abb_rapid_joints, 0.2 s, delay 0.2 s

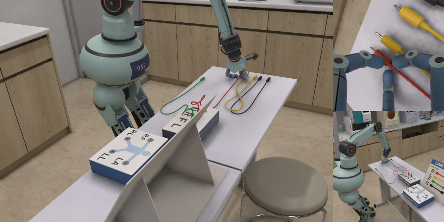R joints -16 58 97 75 31 35, 457 278 737, 0 54 -84, 1 -84 -54, 16, tips 0 -16 133, 14 7 132, -14 8 133. Torso joints 290. Base. Camera 967 -1180 1417, -48 73 -49, 85 52 -6
MoveAbsJ [-15.9,57.9,97.1,74.9,30.9,35.0], vmax, fine, tool0;
g_MoveTo 16.0;
Set_thumb [0.0,-15.6,132.7];
Set_index [14.2,6.7,131.5];
Set_middle [-14.4,8.2,132.5];
Set_torso [290.0];
Set_base [0.0,0.0,0.0];

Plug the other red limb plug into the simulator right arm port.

MoveAbsJ [-15.9,58.7,96.5,75.0,31.0,34.9], vmax, fine, tool0;
g_MoveTo 7.6;
Set_thumb [0.0,-15.9,132.6];
Set_index [9.0,5.1,132.7];
Set_middle [-8.1,4.5,132.5];
